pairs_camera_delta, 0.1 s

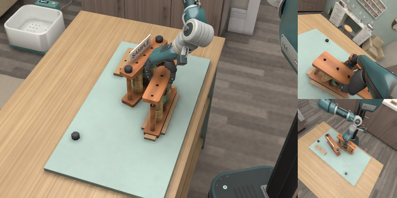R 39 -70 1267, 1 69 72, -95 -23 22, 51, tips 16 13 124, 24 79 125, 7 79 125, -10 43 56, -22 42 51. Base. Camera 1064, 0 -69 -72

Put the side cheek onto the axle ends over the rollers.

position x=+0 y=+4 z=+4 grip=-15 thumb thumb_x=+0 thumb_y=+23 thumb_z=-4 index index_x=-1 index_y=-12 index_z=-2 middle middle_x=+0 middle_y=-11 middle_z=-3 ring ring_x=+0 ring_y=-1 ring_z=+1 little little_x=+1 little_y=-1 little_z=+1
